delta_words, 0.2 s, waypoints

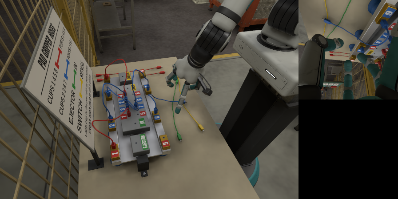R 121 462 519, -19 93 32, -87 -31 38, 42, tips 0 -29 147, 113 -37 129, 17 23 147, -17 23 146, -113 -37 129. Base. Camera 668, 1 73 69, 100 -1 0

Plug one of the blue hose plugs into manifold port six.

R right 10 down 14 away 15 tipnear 2 ccw 7 tipright 6 open 1t500500500i500500500m500500500r500499501l500500500 B500500500
